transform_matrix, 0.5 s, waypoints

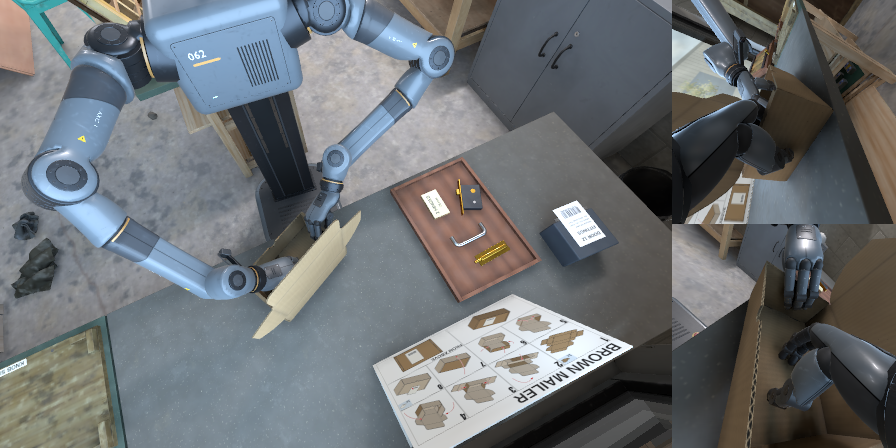R 510 -63 820, 0 0 -100, -15 99 0, 49, tips 17 14 123, 26 79 124, 6 80 124, -16 80 121. L 436 78 840, 52 5 -85, -44 88 -21, 4, tips 17 -39 122, 25 -59 123, 6 -59 124, -14 -61 120. Base. Camera 770 67 1690, -38 5 -92, 30 95 -7
right matrix: -0.988 -0.153 -0.001 0.510 -0.153 0.988 -0.004 -0.063 0.001 -0.004 -1.000 0.820; gripper: 0.049; thumb: 0.017 0.014 0.123; index: 0.026 0.079 0.124; middle: 0.006 0.080 0.124; ring: -0.016 0.080 0.121
left matrix: -0.735 -0.435 0.520 0.436 -0.480 0.876 0.055 0.078 -0.479 -0.209 -0.852 0.840; gripper: 0.004; thumb: 0.017 -0.039 0.122; index: 0.025 -0.059 0.123; middle: 0.006 -0.059 0.124; ring: -0.014 -0.061 0.120
base: 0.000 0.000 0.000

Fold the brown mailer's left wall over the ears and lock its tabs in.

right matrix: -0.988 -0.153 -0.011 0.509 -0.152 0.988 -0.038 -0.068 0.016 -0.036 -0.999 0.806; gripper: 0.052; index: 0.026 0.081 0.125; middle: 0.006 0.084 0.127; ring: -0.015 0.080 0.121
left matrix: -0.726 -0.384 0.571 0.437 -0.481 0.877 -0.021 0.079 -0.492 -0.290 -0.821 0.846; gripper: 0.000; thumb: 0.020 -0.069 0.107; index: 0.024 -0.046 0.118; middle: 0.006 -0.044 0.116; ring: -0.014 -0.056 0.119
base: 0.000 0.000 -0.001
